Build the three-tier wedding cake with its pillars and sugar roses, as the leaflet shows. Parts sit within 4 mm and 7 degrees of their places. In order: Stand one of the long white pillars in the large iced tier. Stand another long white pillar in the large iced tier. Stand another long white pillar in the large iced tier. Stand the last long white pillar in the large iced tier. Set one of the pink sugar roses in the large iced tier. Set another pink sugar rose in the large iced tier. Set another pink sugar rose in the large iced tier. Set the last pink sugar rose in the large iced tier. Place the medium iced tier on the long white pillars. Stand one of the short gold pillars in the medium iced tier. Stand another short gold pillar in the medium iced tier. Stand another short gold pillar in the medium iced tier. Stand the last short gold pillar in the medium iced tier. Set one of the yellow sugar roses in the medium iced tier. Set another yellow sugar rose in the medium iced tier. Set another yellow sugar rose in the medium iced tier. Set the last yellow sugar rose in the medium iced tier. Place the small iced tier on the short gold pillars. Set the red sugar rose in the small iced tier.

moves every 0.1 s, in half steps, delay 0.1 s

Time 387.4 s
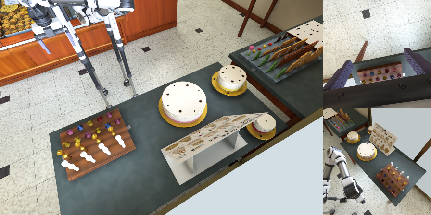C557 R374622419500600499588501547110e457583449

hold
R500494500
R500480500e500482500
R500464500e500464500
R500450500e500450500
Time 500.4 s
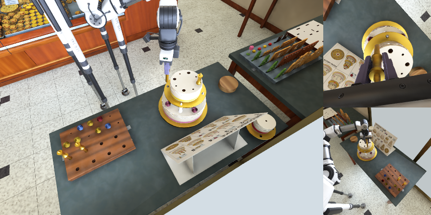C557 R507625381500600500516500599023e500575469

R599488566
R597492564
R582498556500500500500
R562506542
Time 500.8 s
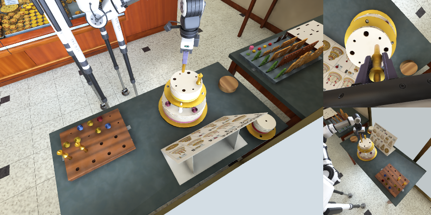C557 R527623394500600500516500599023e499576478

R533506523
R512502507
hold
hold
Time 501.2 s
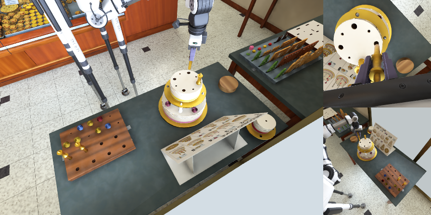C557 R533623398500600500516500599023e499578480

hold
R498518499
R495536497500500498500
R495544497
R498540499
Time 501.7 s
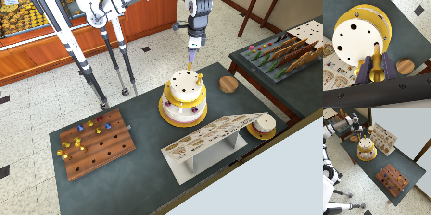C557 R533627398500600500516500599023e499579481

R500548500
R502560500e504524507
R502566500e505522503
R500562500e505524503
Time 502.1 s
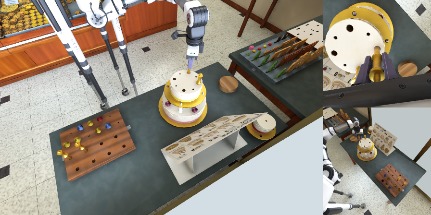C557 R533637397501600500516500599023e500584481

R500546500
R500530500500500500513
R500514500
hold
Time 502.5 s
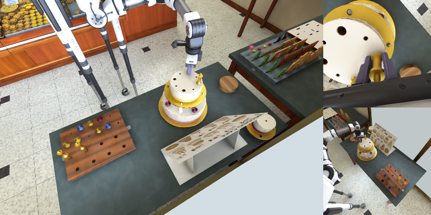C557 R533647397500600500516500599023e501588482

hold
hold
hold
hold
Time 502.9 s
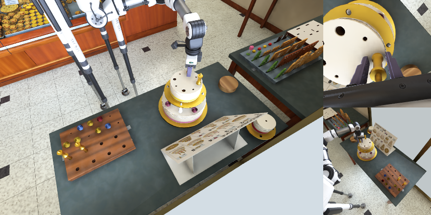C557 R533647397501600500516500599036e501588482

hold
R500476500
R500448500
R500414500
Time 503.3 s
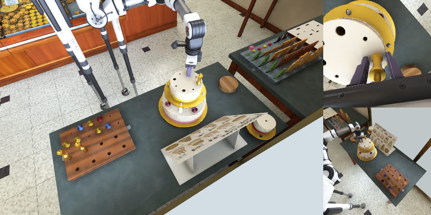C557 R533646397500600500516500599036e501587482

R498396499
R492386494
R480390486500498500500
R458406471
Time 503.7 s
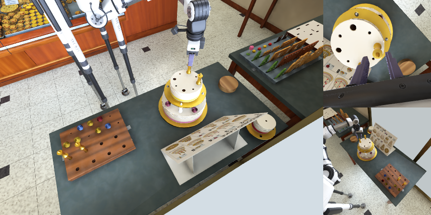C557 R532626397501600500516500599036e499578480

R436428458500496500500
R418460446
R409488441500496500500
R406512437
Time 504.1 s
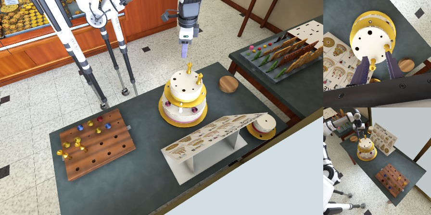C557 R520611389501600500514500599036e497570475

R406524439
R409534441500498500500
R409538442e500498452
R409542442500498500500e507516445
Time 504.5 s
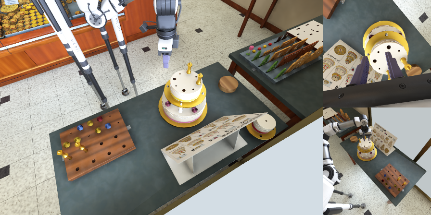C557 R501615377501600500512500599036e497569467

R411544442500498502500e511534437
R411544442e508532432
R411542442500498500500e499520430
R409540442e492510428
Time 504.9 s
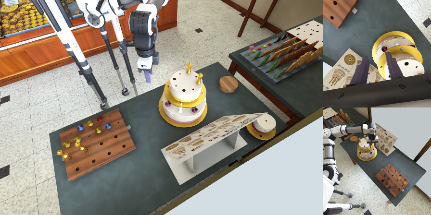C557 R483624366500600500511500599036e499573454

R409542442498498500500e487510425
R411544442498496500500
R411544442
R409542442500498500500
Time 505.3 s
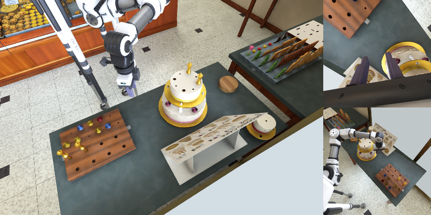C557 R465633354500600500509500600036e496575439

R409542442
R409542442500498500500
R411542442
R411542442
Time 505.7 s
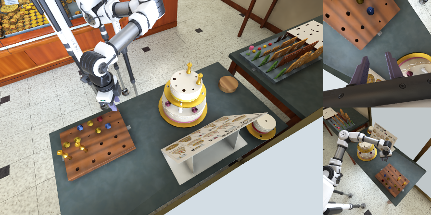C557 R446641343500600500507500600036e490578421

R412542444498498500500
R409542442
R410544444500498498500
R410544444500498500500
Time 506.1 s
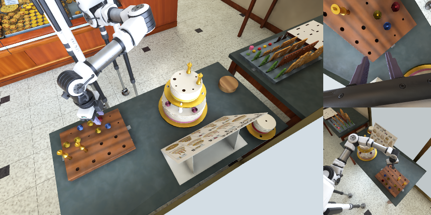C557 R428650331500600500506500600036e479583405

R412546444500496500500
R414548443
R415548447498498500500
R430544458
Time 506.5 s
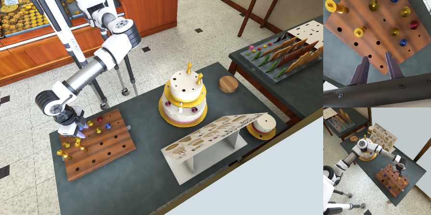C557 R410659320500600501504499600036e465590390

R451536469
R475522484
hold
hold
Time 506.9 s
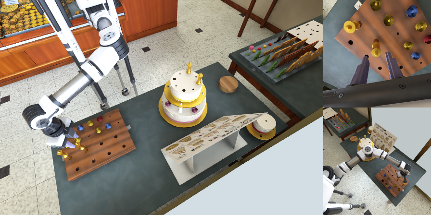C557 R399666313500600500504500600036e454595383

R502498500
hold
R501514498
R501540498
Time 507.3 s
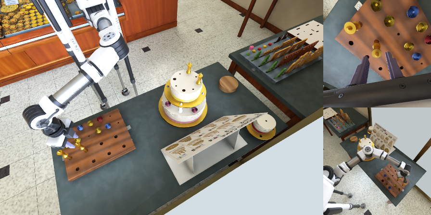C557 R399666313500600500504500600036e454595383

R502566500
R502580500
R500576500500500498484
R500556500
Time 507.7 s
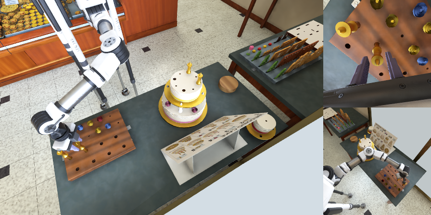C557 R399678313499600500504500600036e454601382

R500532500
hold
hold
hold
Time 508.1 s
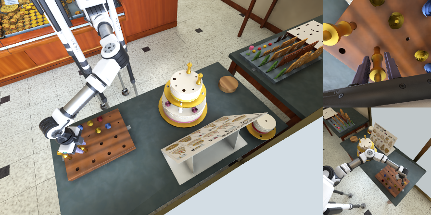C557 R399686313500600500503500600024e452605382

R500500500500500500490
R500500500500500500490
R500486500500500500490
R500458500
